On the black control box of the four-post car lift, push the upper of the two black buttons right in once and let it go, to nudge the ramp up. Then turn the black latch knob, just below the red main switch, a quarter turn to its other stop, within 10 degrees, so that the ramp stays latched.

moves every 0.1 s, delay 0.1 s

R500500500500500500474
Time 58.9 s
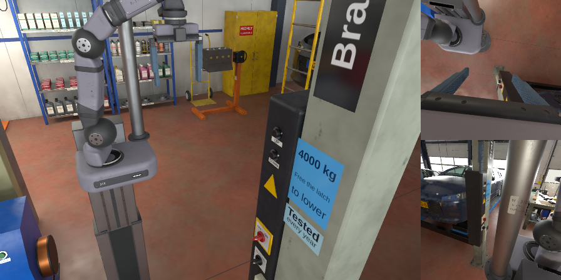C528 R473563464501600500590500544126e409533459

R505502493501500498500
R513506481502500495466
R521509469503500493500
R527511461503500491474
R531513458504500490500
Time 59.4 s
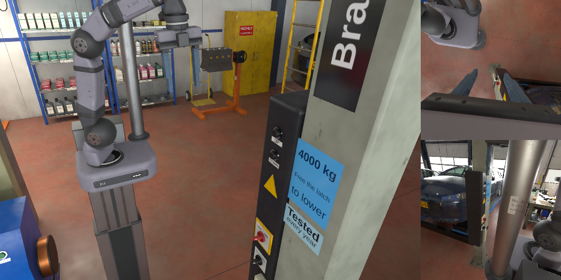C528 R482567452510599504589489544051e409533458

R532513457504500489474
R533513457503500489500
R533513458503500489474
R534513460503500489500
R535512460503501489500
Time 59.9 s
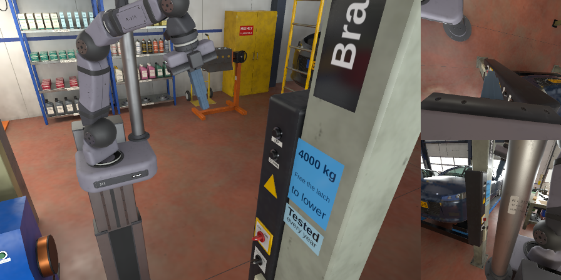C528 R500574430529595512585469543000e416534453

R537512461504501489500
R538512461504500489500
R539513463503500489500
R540513465503500489500
R536510471503500490500
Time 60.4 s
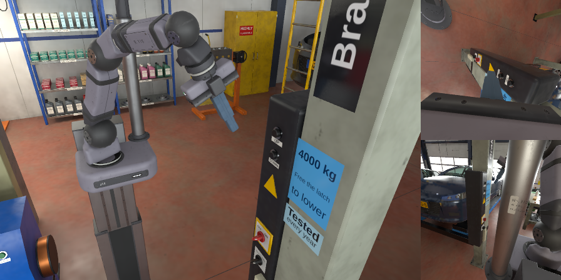C528 R521580410546586520577450539000e429540440

R528507478503501492500
R517504487501501495500
hold
R501499501
hold
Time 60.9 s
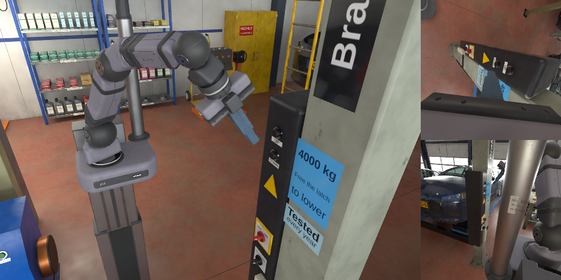C528 R529582404553582521573443538000e433543435

hold
R505500502
R511500507
R516500511
R519499512500501500500
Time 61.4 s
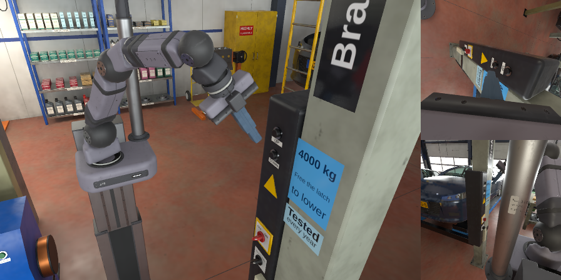C528 R533582407553582521573443538000e436544435

R519499511
R518499510
R516499509
R515500507
R514500506
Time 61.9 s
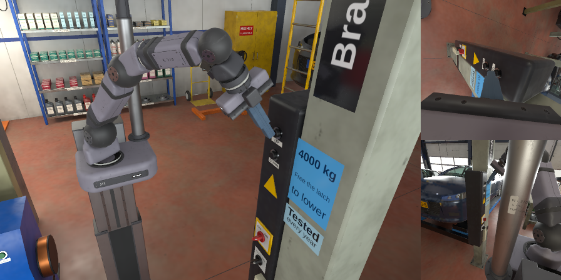C528 R542582412553582521574443537000e443548435

R513500506
R512500506
R514500506
R509500504501500498500
R501500500
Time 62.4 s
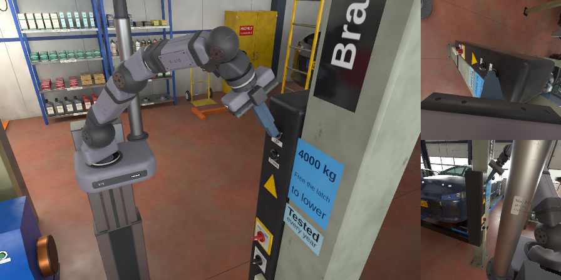C528 R543582413552583521574444537000e446551434

R489500495
R476500488
R470501486
R473502487
R483503492
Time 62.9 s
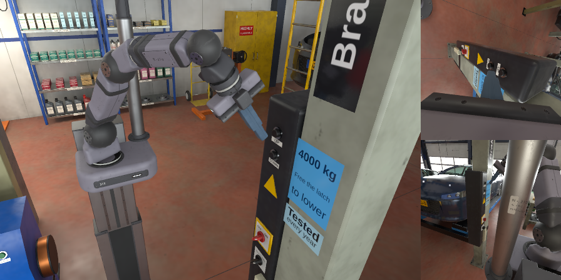C528 R533582408554582521573442537000e435544436

hold
R500501500
hold
R499500500
R499503500
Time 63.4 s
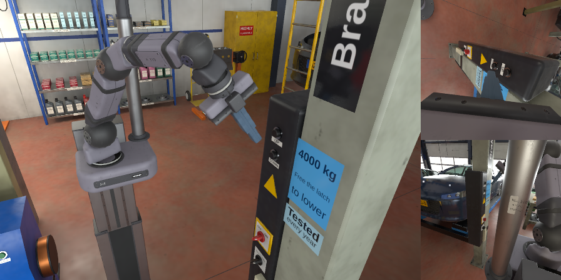C528 R531583407554582521573443537000e434543436

R500510500e500509500
R501518500e500518500
R500524500e500522500
R500525500e499521501
R500523500e499521501
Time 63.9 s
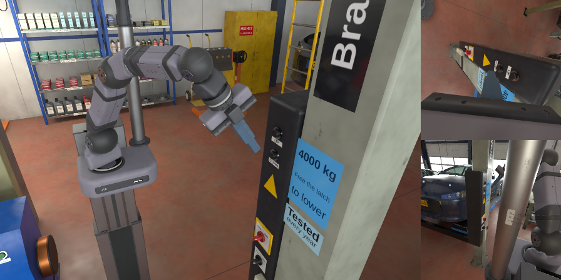C528 R531594407553582521573443537000e433551436

R500518500e501521500
R500510500e501518499
hold
hold
hold
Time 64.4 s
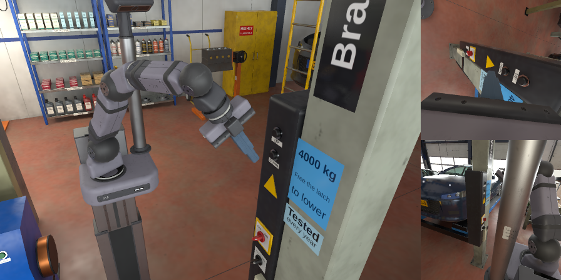C528 R531598407554582521573443537000e434558436

hold
R500502500
R500508500504502501500
R499516500509505502500
R499524499513507503500
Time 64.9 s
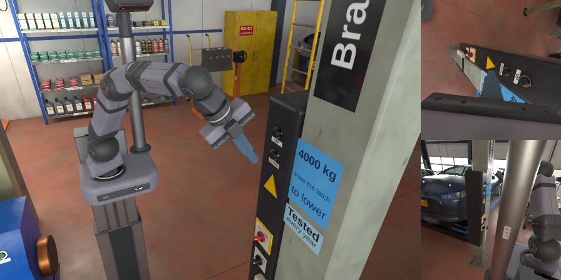C528 R531601407553581525575442531000e434558435

R499528499515508503500
R499529499516508503500
R499529500516508503500
R499530500516508504500
R499530500516508504500
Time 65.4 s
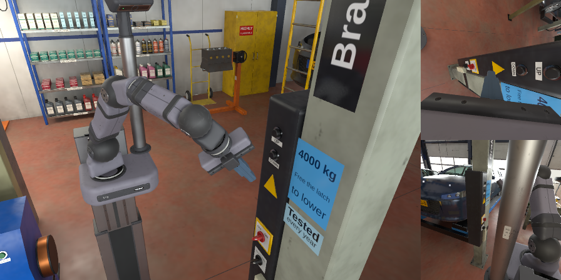C528 R530617407552575540582442502000e436562429

R499529500516508503500
R499529499516508503500
R499529500516508503500
R500529500516509503500
R500530500516509504500
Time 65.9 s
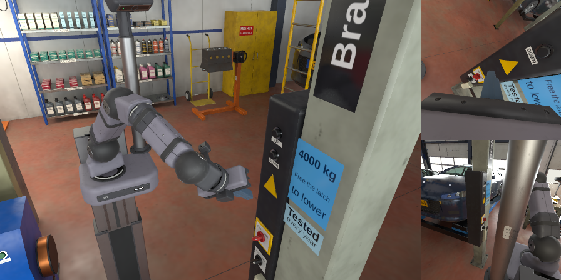C528 R530634406555564554583453470000e439568422

R499530500516508504500
R499529500516508503500
R500529500516508503500
R500529500516508503500
R500529500516508503500
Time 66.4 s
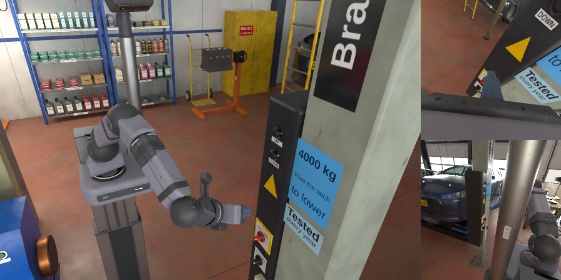C528 R530650406560550563579472446000e443578413

R500530501516508503500
R501529501515508504500
R501529501515509504500
R501529500516509503500
R501530500516508503500
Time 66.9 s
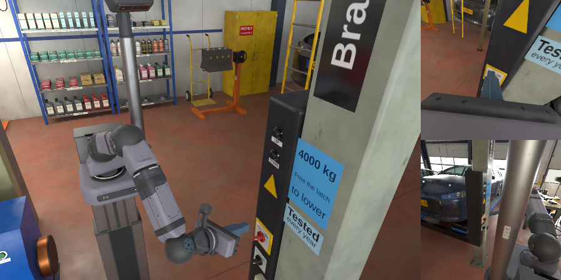C528 R530665407566536565572494431000e445590406

R502529500516508503500
R502529501516508503500
R502529502516509504500
R502529501515509504500
R502529501515508503518
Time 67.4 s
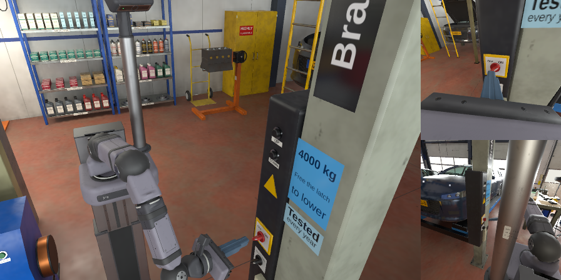C528 R532682407575521563559523422000e448607401

R503529502516508503500
R504530502516509504524
R504529503516509504500
R505528503516508503500
R506529503516508503500
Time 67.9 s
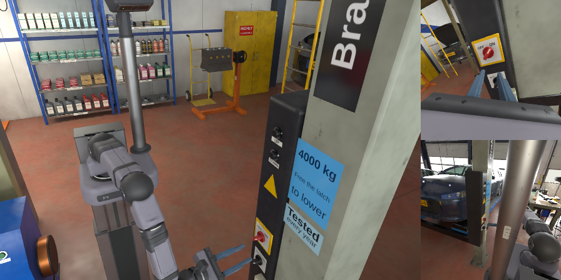C528 R534696409582509556546548425036e449625400

R506528502515508503500
R505522502512507503500
R504516502509505502500
R502509501505503501500
hold
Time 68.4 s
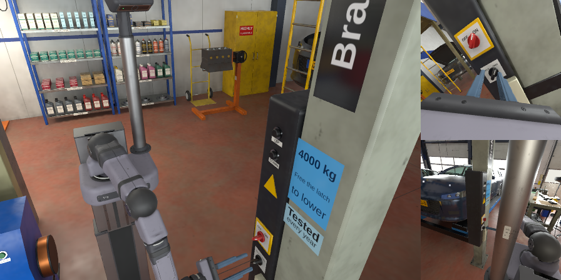C528 R536707410587502549536564432036e450638402

hold
hold
R504501502501501501500
R508503504502502501500
R511505505503502501500
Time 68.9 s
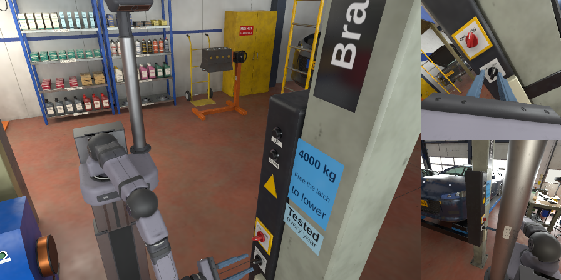C528 R537707410588502547535566433036e451638403

R512505504503502501500
R512505505503502501500
R511506504504502501500
R509505504
R505503502502501500500
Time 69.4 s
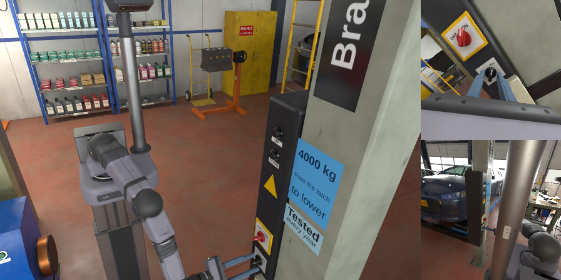C528 R544710413589501545532570436036e453642407

R503501501
R501500500
hold
R500500500500500500464
hold
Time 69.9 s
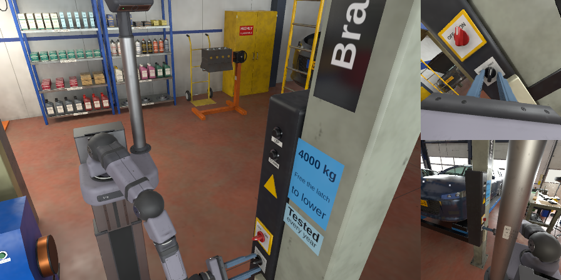C528 R544710413590500544531571436025e454643407

hold
hold
R500502498498501500500
R500502498488501495500
R500502498475501490500
